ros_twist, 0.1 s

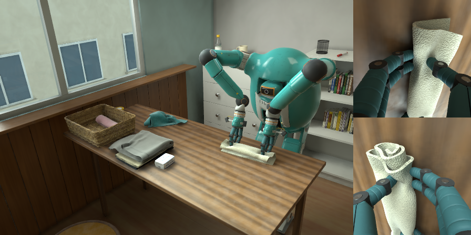R 402 -74 780, 36 3 -93, -93 -6 -36, 21, tips 0 -33 146, 12 4 148, -12 6 147. L 393 105 779, 34 3 -94, 94 5 34, 20, tips 0 32 146, 12 -4 148, -12 -4 147. Base. Camera 1610 655 1557, -66 -63 -40, -67 74 -6

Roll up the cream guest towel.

right_twist: {linear: {x: 0.000, y: 0.000, z: 0.000}, angular: {x: 0.00, y: 0.00, z: 0.00}}
right_gripper: {position: 0.007}
right_thumb: {thumb_x: 0.000, thumb_y: 0.000, thumb_z: 0.000}
right_index: {index_x: 0.000, index_y: 0.000, index_z: 0.000}
right_middle: {middle_x: 0.000, middle_y: 0.031, middle_z: -0.008}
left_twist: {linear: {x: 0.000, y: 0.000, z: 0.000}, angular: {x: 0.00, y: 0.00, z: 0.00}}
left_gripper: {position: 0.003}
left_thumb: {thumb_x: 0.000, thumb_y: -0.052, thumb_z: -0.009}
left_index: {index_x: 0.000, index_y: 0.039, index_z: -0.010}
left_middle: {middle_x: 0.000, middle_y: 0.040, middle_z: -0.007}
cmd_vel: {linear: {x: 0.000, y: 0.000}, angular: {z: 0.00}}
